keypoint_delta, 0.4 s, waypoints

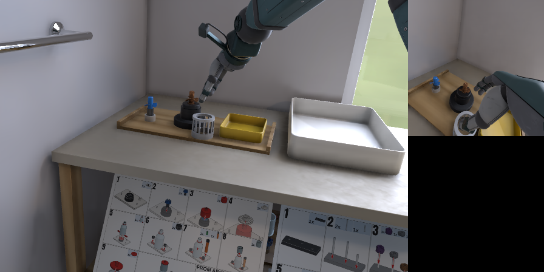R 22 218 873, -42 90 8, 16 -1 99, 71, tips 15 4 125, 21 89 125, 4 89 125. Base. Camera 334, 3 36 93, 100 -8 0

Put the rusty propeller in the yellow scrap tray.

R506471544471486522490488509t500500500i500500500m500500500
